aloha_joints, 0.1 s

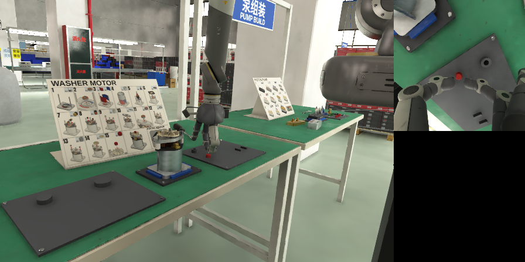R joints 6 54 -19 113 39 25 -13, 496 -184 26, 0 0 -100, 57 -82 0, 16, tips 0 -21 157, 30 125 156, 0 19 160, -30 122 159. Torso joints 880. Base. Camera 184 688 328, 37 -90 -24, -92 -39 5
[0.109, 0.935, -0.331, 1.965, 0.685, 0.437, -0.220, 0.11, 0.000, -0.021, 0.157, 0.030, 0.125, 0.156, 0.000, 0.019, 0.160, -0.030, 0.122, 0.159, 0.880, 0.000, 0.000, 0.000]

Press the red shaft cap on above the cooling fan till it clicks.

[0.123, 0.956, -0.313, 1.957, 0.701, 0.415, -0.225, 0.10, 0.000, -0.021, 0.157, 0.030, 0.125, 0.157, 0.000, 0.019, 0.160, -0.030, 0.125, 0.157, 0.880, 0.000, 0.000, 0.000]
